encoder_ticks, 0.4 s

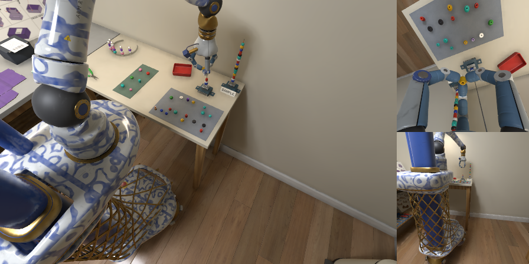R joints -12 38 -42 97 30 56 -80, 520 -152 966, 1 0 -100, 78 62 0, 12, tips 0 -14 132, 12 7 132, -12 7 132. Torso joints 562. Base. Camera -61 -405 1479, 50 21 -84, 47 -88 6
1910,2482,1566,3155,2391,2685,1143,12,0,-14,132,12,7,132,-12,7,132,562,0,0,2048

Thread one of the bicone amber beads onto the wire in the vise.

1933,2499,1544,2938,2362,2879,1198,0,0,-10,129,6,3,128,-6,3,128,562,0,0,2048
